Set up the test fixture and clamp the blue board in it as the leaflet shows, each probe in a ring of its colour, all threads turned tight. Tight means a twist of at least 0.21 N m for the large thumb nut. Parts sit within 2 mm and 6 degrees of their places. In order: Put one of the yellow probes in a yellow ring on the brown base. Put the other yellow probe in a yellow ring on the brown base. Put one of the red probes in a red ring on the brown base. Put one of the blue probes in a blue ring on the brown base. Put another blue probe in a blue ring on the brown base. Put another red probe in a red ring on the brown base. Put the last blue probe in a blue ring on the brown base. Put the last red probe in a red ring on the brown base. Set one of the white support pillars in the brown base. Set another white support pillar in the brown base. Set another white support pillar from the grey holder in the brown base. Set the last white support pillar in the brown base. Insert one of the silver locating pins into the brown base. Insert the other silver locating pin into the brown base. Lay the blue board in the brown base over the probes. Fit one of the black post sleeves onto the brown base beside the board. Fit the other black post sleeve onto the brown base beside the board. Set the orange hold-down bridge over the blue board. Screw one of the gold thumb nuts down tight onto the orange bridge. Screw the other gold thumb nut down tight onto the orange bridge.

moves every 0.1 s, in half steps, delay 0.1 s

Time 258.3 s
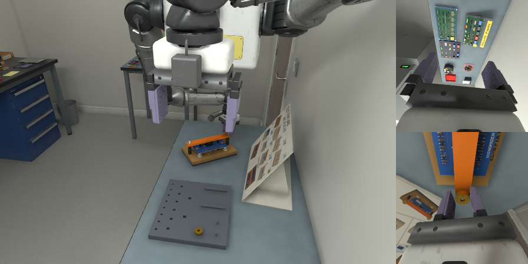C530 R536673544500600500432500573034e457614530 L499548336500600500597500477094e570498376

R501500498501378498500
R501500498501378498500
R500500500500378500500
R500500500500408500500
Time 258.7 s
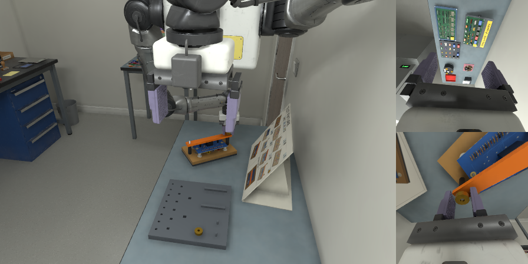C530 R536673544500600500400500493034e460619515 L499548336500600500597500477094e570498376

R500502500502456501500
hold
hold
R500498500500502500482
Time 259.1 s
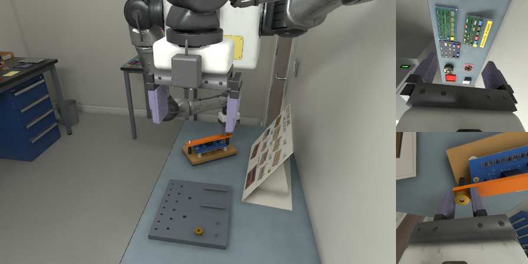C530 R536673544500600500407500463034e463620508 L499548336500600500597500477094e570498377

hold
R500500500500500500500
hold
hold
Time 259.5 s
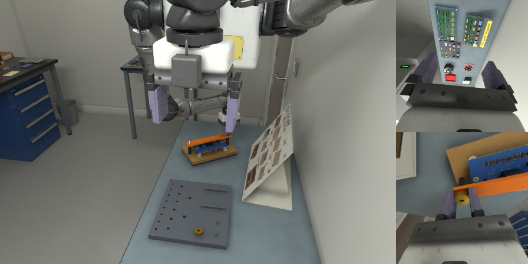C530 R536673544500600500407500463027e463620508 L499548336500600500597500477094e570498377

hold
hold
R500500500500532500500e484494534
R500500500500580500500
R500500500500612500500
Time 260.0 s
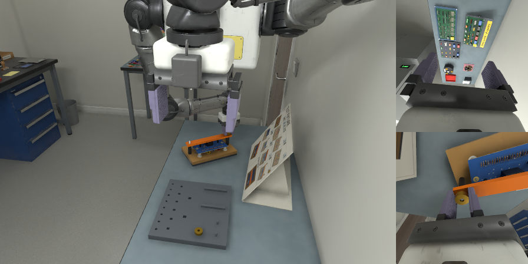C530 R536673544500600501404500471027e462619510 L499548336500600500597500477094e570498377

R500500500500620500500
R503500499500622500500
R503500499500624500500
R503500499499624502500
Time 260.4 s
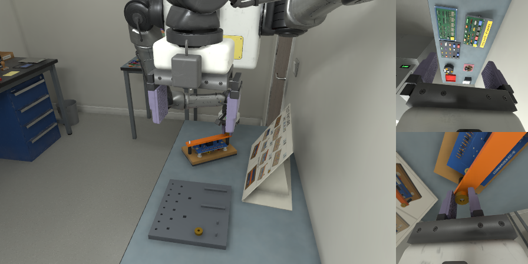C530 R536673544500600501414500551027e457615526 L499548336500600500597500477094e570498376

R503500499499624502500
R503500499500624500500
R503500499500624500500e505468555
R503500499500622500500
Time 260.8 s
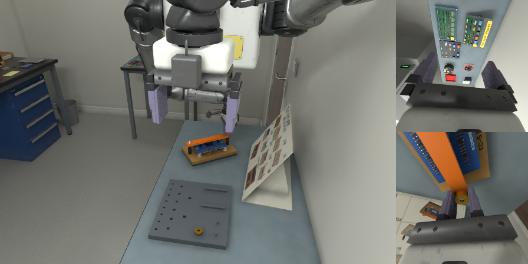C530 R536673545500600500487500599027e456608541 L499548336500600500597500477094e570498376

R503500499500622500500
R504500497500622500500
R502500496500620500500e516468538
R502500496500618500500e514474530
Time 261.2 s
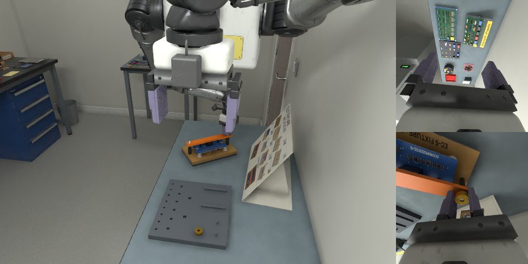C530 R536673545500600501569500572027e459601552 L499548336500600500597500477094e570498376

R502500496500620500500
R502500496499622502500
R502500496499622502500e529460536
R502500496499622502500
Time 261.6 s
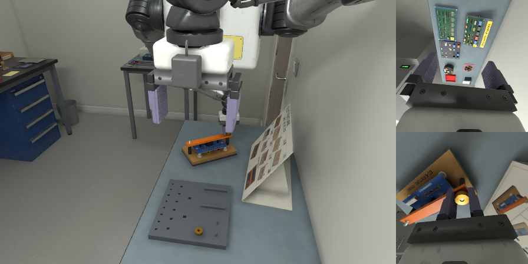C530 R536673545500600501600500505027e463593560 L499548336500600500597500477094e570498377

R502500496500624500500
R500500500500484500500e496506495
hold
hold
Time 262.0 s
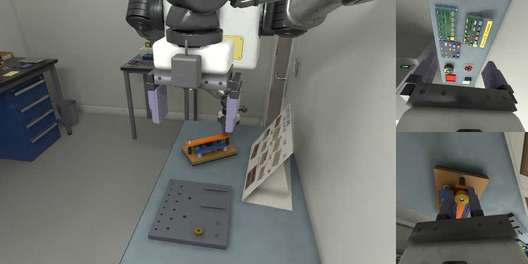C530 R536674544500600501573501431027e467588564 L499548336500600500597500477094e570498377

hold
hold
R502500501500516500500
R502500501500532500500
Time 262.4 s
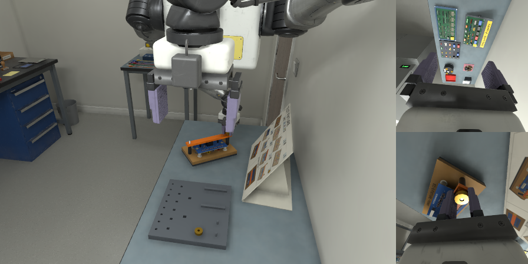C530 R536674544500600500591501458026e465590563 L499548336500600500597500477094e570498377

R502500501500540500500
R502500501500542500500
R502500501500544500500
R501500498500542500500
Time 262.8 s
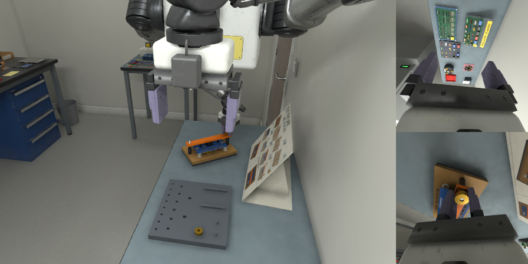C530 R536674545500600500577501436026e468587565 L499548336500600500597500477094e570498377

R501500498500532500500
R501498498500522500500
R501498498500518500500
R500500500500494500500
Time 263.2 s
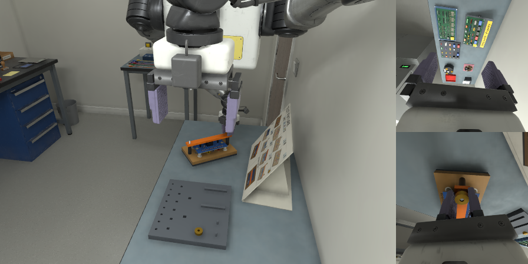C530 R536674545500600500561501421027e470585566 L499548336500600500597500477094e570498377

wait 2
R500500500500500500500
hold
R500500500500504500500
R500500500500512500500e498502499
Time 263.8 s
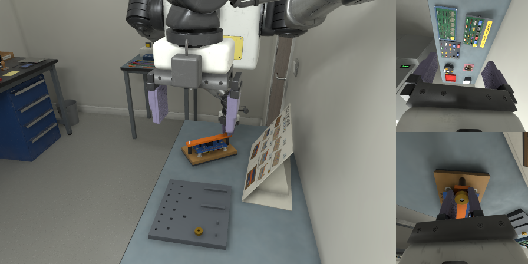C530 R536674545500600500563500423026e470585566 L499548336500600500597500477094e570498377

R500500500500520500500e494510494
R500500500500524500500e492510494
R500500500500520500500
hold
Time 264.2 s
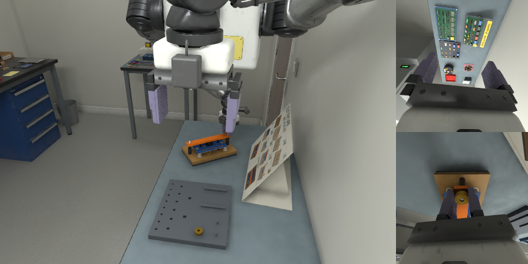C530 R536674545500600500555500416027e468586565 L499548336500600500597500477094e570498377

hold
hold
R500500500500502500510
hold
hold
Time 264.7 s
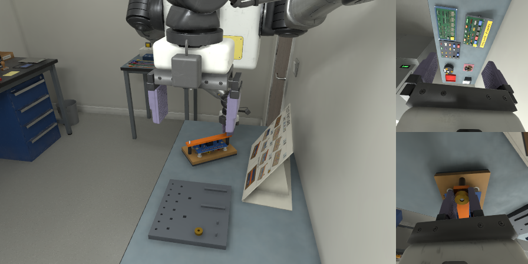C530 R536674545500600500552500414027e468586565 L499548336500600500597500477094e570498377

hold
R500494500
R501480498e492498502
R498466490500494500500e479508498
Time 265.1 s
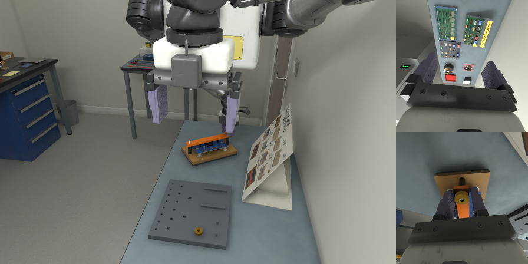C530 R536674545500600500551500414037e468586566 L499548336500600500597500477094e570498377

R491458470500484500500e472514494
R483462443500472500500e472520489
R475476414500464500500e476532476
R470492394500458500500e480546460
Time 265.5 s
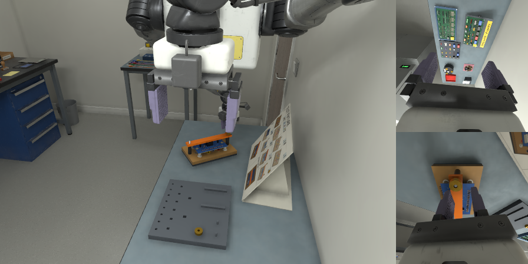C530 R534665539500600500560500420037e463588565 L499548336500600500597500477094e570498377

R470500387500454500500e480554448
R469502388500452500500
R468500390500450500500e489550444
R469500388500448500500e488550437
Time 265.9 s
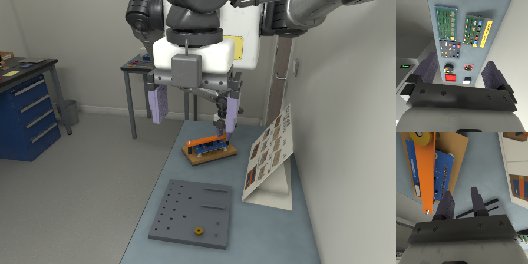C530 R528664516500600500582500443037e459598555 L499548336500600500597500477094e570498377

R471500389500448500500e484554424
R469500388500446500500
R469502388500446500500
R469502388500446500500
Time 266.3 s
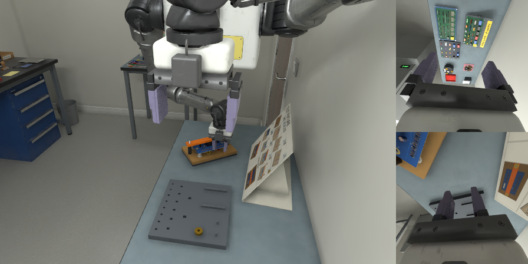C530 R522664492500600501598500479037e456609539 L499548336500600500597500477094e570498377

R469500388500444500500
R470500391500444500500e468536390
R469500388500444500500
R469500388500446500500
